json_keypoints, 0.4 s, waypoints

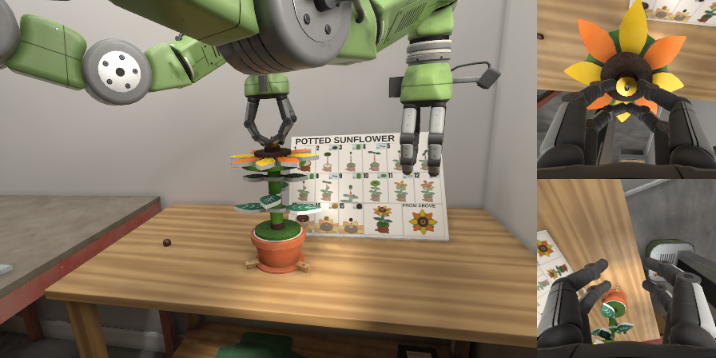R 456 -337 278, 0 0 -100, -100 1 0, 49, tips 18 -33 147, 18 32 147, -18 32 146, -18 -32 147. L 512 -33 302, 0 0 -100, 31 -95 0, 24, tips 18 20 147, 18 -20 146, -18 -6 141, -18 6 142. Base. Camera -102 -366 402, 84 47 -26, 47 -88 -7
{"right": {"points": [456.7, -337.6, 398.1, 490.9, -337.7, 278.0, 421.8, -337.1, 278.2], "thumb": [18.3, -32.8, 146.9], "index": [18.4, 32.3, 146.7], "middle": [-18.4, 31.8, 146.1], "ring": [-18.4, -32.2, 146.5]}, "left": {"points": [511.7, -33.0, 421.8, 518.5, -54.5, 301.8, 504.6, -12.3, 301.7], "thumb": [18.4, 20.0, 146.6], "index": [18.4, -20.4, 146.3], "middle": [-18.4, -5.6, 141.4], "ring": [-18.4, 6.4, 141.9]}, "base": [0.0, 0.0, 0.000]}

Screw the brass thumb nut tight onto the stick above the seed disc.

{"right": {"points": [455.6, -337.4, 398.6, 489.9, -337.6, 278.5, 420.8, -337.0, 278.7], "thumb": [18.2, -32.9, 146.9], "index": [18.4, 32.8, 146.7], "middle": [-18.4, 32.0, 146.1], "ring": [-18.4, -32.5, 146.6]}, "left": {"points": [519.8, -43.9, 422.7, 543.5, -54.7, 302.7, 496.0, -33.7, 302.7], "thumb": [18.4, 25.1, 146.7], "index": [18.4, -25.2, 146.4], "middle": [-18.4, -11.9, 142.1], "ring": [-18.4, 12.6, 142.7]}, "base": [0.0, 0.2, 0.000]}
